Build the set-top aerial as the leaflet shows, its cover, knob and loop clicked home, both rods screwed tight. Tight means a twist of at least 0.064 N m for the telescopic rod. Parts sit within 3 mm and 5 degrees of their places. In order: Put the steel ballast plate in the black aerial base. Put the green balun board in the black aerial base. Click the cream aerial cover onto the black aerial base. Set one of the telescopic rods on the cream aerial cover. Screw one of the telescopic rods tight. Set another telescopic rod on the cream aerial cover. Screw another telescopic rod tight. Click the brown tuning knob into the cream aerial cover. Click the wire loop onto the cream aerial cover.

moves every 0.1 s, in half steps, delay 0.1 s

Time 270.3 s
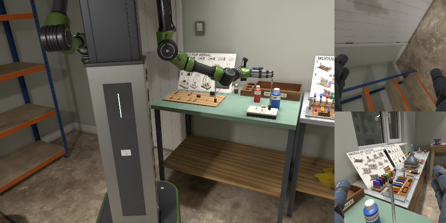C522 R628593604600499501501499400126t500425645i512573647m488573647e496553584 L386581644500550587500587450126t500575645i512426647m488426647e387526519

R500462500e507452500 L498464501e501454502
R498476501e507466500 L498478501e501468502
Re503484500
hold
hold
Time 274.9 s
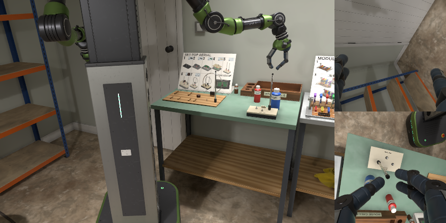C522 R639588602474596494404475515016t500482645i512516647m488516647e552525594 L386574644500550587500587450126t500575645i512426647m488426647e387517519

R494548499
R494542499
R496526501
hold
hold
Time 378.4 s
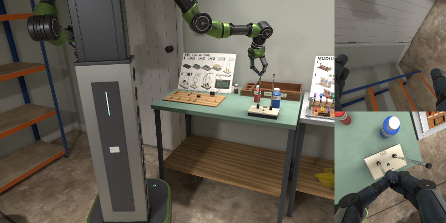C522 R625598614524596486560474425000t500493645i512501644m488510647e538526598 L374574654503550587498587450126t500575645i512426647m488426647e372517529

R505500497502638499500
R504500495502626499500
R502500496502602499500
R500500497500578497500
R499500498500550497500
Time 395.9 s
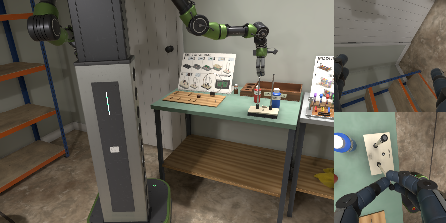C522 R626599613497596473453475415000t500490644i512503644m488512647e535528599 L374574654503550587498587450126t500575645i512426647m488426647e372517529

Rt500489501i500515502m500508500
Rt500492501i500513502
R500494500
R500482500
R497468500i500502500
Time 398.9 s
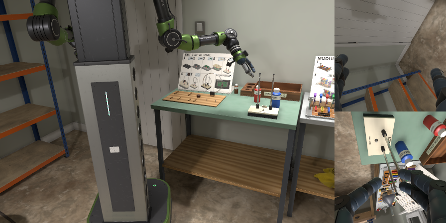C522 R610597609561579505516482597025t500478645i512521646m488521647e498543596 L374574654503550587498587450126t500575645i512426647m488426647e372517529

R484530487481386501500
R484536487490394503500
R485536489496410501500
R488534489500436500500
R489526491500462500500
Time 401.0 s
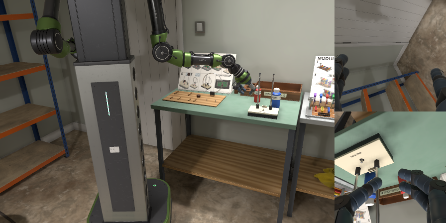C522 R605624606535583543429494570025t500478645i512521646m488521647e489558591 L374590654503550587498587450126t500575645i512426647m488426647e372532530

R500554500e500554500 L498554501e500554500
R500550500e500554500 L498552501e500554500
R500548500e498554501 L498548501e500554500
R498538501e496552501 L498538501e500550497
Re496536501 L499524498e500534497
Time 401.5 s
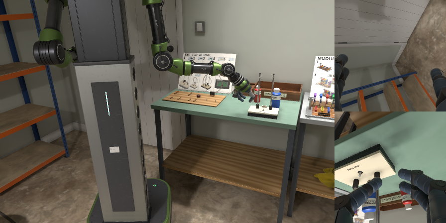C522 R605636606535583543429494570025t500478645i512521646m488521647e489570591 L374602654503550587498587450126t500575645i512426647m488426647e372543530

hold
hold
L498502501
hold
hold
hold
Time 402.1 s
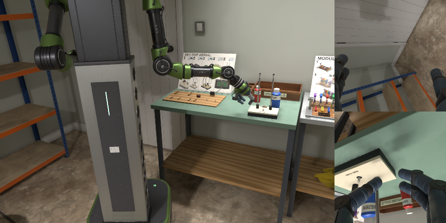C522 R605638606535583543429494570025t500478645i512521646m488521647e488574591 L374605654503550587498587450126t500575645i512426647m488426647e372548529

R512500499500498500500
R529500499500496500500
R557500501499494498500
R577500502500492497500
R576500503
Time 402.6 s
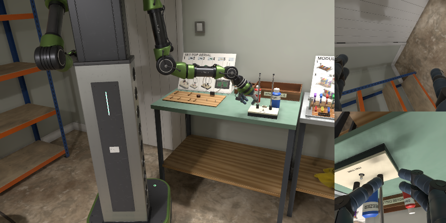C522 R611639606535583544427494569025t500478645i512521646m488521647e493574592 L374605654503550587498587450126t500575645i512426647m488426647e372548530

R560500502500494500500
R533500501
R516498501
hold
hold
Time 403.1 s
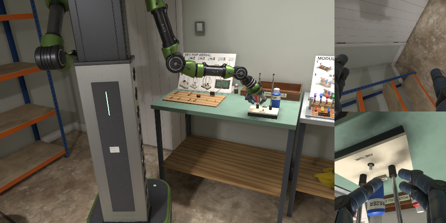C522 R621639607533583545425494566025t500478645i512521646m488521647e505572592 L374605654503550587498587450126t500575645i512426647m488426647e372548530

hold
hold
R500506507
R503516515
R509528523
R513532525500500497500
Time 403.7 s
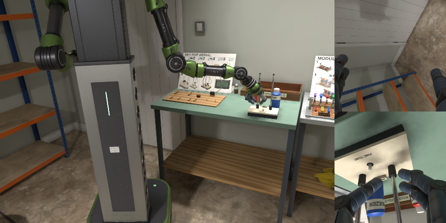C522 R621640608533583545425494566025t500478645i512521646m488521647e506571592 L374605654503550587498587450126t500575645i512426647m488426647e372548530

R513534522
R510528517
R505518511500500500500
hold
hold
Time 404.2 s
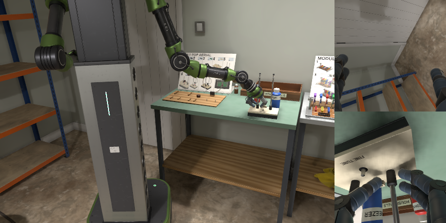C522 R624646612534582545425494566025t500478645i512521646m488521647e511570593 L374605654503550587498587450126t500575645i512426647m488426647e372548530

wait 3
R500500500
Ri500501501
hold
R500500500
hold
hold
Rt500504500i500495500m500495500
R501502502500502500500
Rt500505500m500495500
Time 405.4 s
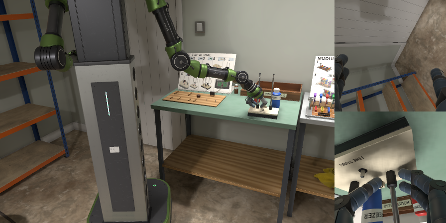C522 R624647612534583545425494566025t500479645i512521647m488520647e511570593 L374605654503550587498587450126t500575645i512426647m488426647e372548530

Rt500505500i500494500m500495500
Rt500504500i500494500m500495500
Rt500505500m500495500
Rt500505500i500493499m500495500
Rt500499500i500493499m500495500
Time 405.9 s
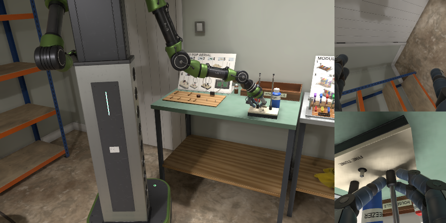C522 R624646612534583545426494567012t500486645i512517647m488513647e511570593 L374605654503550587498587450126t500575645i512426647m488426647e372548530

Rt500499500i500493499m500499500
Rt500501499i500498499m500499499
R497504500500504500500t500517492i500487494m500487494
R497506500500514500500t500531483i500476488m500476488
R496506501500526500500t500537475i500469483m500470482
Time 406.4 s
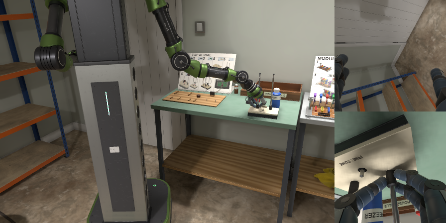C522 R624647612534582545426494567006t500488644i512514646m488509646e511570593 L374605654503550587498587450126t500575645i512426647m488426647e372548530

R494506502498536501500t500535476m500472483
R492506503497544500500
R491506501499548498500t500533477i500471485m500474484
R492504503499550498500m500475485
R492504503500550500500
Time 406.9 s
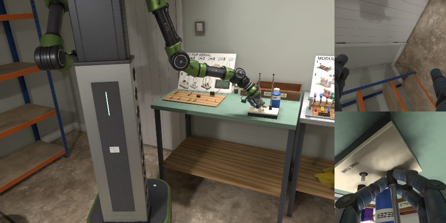C522 R624647612545583534447494585002t500490644i512513645m488506645e510570595 L374605654503550587498587450126t500575645i512426647m488426647e372548530

R492504503500550500500
R492504503500548497500
R492504503499548498500
R493504505499550498500
R493504505500550500500
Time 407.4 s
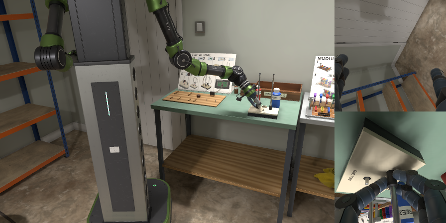C522 R624647612554583516479494598002t500490644i512512645m488506645e512569599 L374605654503550587498587450126t500575645i512426647m488426647e372548530

R493504505500550500500
R493504505500550500500
R492504506500550500500i500471486m500479487
R492504506500546500500
R492504506500540500500t500534476i500468485m500494497
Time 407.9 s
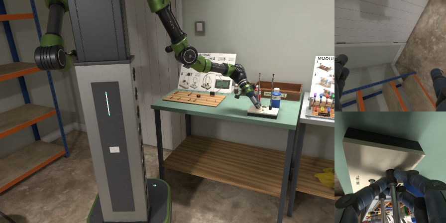C522 R624647612556583497514494599000t500490644i512514645m488494639e520566604 L374605654503550587498587450126t500575645i512426647m488426647e372548530

R492504506500530500500i500468484m500497499
Rt500533477i500470485m500489492
hold
R493504505498504501500
hold
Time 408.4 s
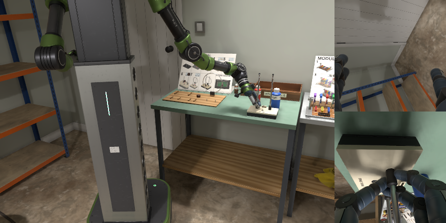C522 R624647612555583489530493595000t500490644i512514645m488493639e526562608 L374605654503550587498587450126t500575645i512426647m488426647e372548530

hold
hold
R493502505499498498500t500526484i500476490m500492495
R493500505499496498500t500509496i500491498m500497499
Rt500499500i500501500m500501500
Rt500498500i500502500m500502500
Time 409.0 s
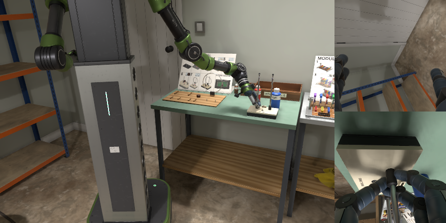C522 R624647612555583489529494595000t500490644i512514645m488494639e526562608 L374605654503550587498587450126t500575645i512426647m488426647e372548530

Rt500497500i500503500m500504500
Rt500497499i500504500m500505500
Rt500492501i500510501m500524505
Rt500492501i500512501m500531507
Rt500493501i500511501m500534507
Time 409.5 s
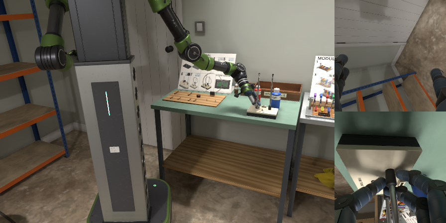C522 R624647613555582489529494596007t500484644i512519645m488498639e525563608 L374605654503550587498587450126t500575645i512426647m488426647e372548530

R496498501t500496501i500503501m500523504
R491490501i500502501m500504501
R485480503m500495500
R476464505i500499500m500492500
R469454505i500496500
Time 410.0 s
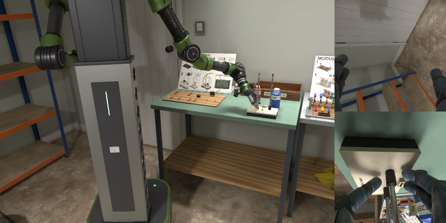C522 R623646613555583489528494596032t500477646i512527647m488527646e523564607 L374605654503550587498587450126t500575645i512426647m488426647e372548530

R469454505
R475462503i500496500
R484476502i500498500
hold
hold
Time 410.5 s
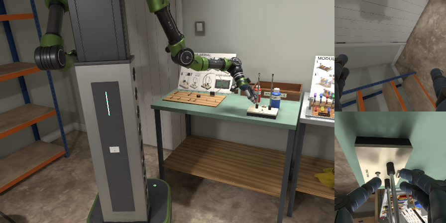C522 R617638614555583489529494596028t500477646i512522647m488522646e515568605 L374605654503550587498587450126t500575645i512426647m488426647e372548530

hold
hold
R493494493500492500500
R487492485500480500500
R484490467501454502500
R488488452501430502500
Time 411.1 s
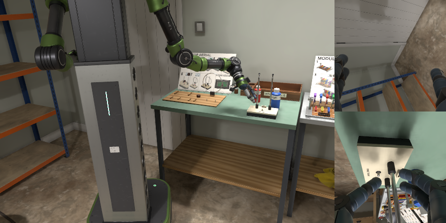C522 R617637613556583491525494597028t500477646i512522647m488522646e513569604 L374605654503550587498587450126t500575645i512426647m488426647e372548530

R502490437501406502500
R518494431500394500500
R538498439499394498500
R551502451499402496500
R566504465501410494500
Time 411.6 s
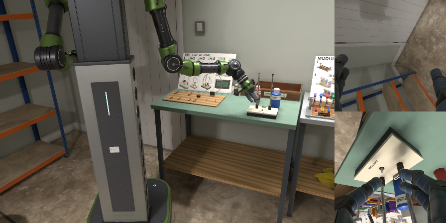C522 R618636603548584526463492593027t500477646i512522647m488522646e501573594 L374605654503550587498587450126t500575645i512426647m488426647e372548530

R581508477501420494500
R590506485501430494500
R577504492499448496500
R557502497499466498500
R530500501
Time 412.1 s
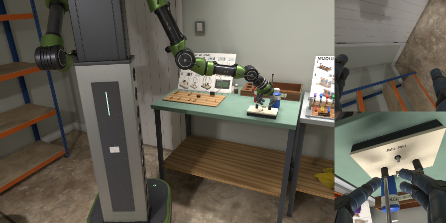C522 R633638599528583548419494558027t500477646i512522647m488522646e520567588 L374605654503550587498587450126t500575645i512426647m488426647e372548530

hold
hold
hold
hold
hold
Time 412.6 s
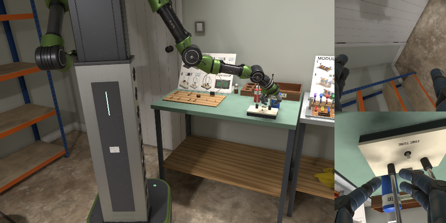C522 R637638599525583550415494552027t500477646i512522647m488522646e526564587 L374605654503550587498587450126t500575645i512426647m488426647e372548530

hold
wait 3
R499508508
R500520514502500499500
R504530519
R506536523500498497500
